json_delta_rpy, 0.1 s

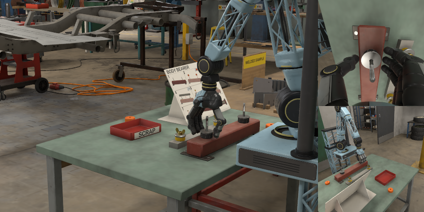R 435 -8 97, 3 0 -100, 100 -6 3, 67, tips 0 -46 176, 30 44 178, 0 44 178, -30 44 178. Base. Camera -618 1790 727, 57 -79 -25, -81 -59 0

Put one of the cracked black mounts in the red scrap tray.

{"arm": {"position": {"x": 0.0, "y": -0.5, "z": -0.9}}}
